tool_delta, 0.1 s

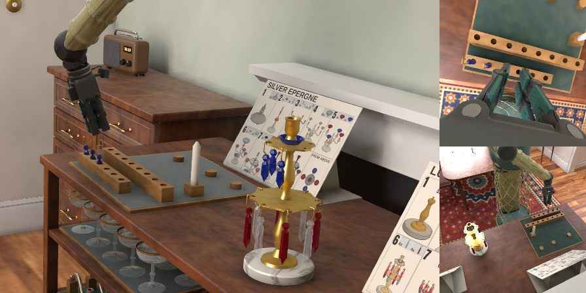R -304 496 1963, 30 94 15, 47 -1 -88, 22. Base. Camera 657, 2 26 96, 100 -7 0

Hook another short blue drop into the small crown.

R487483521503500496500
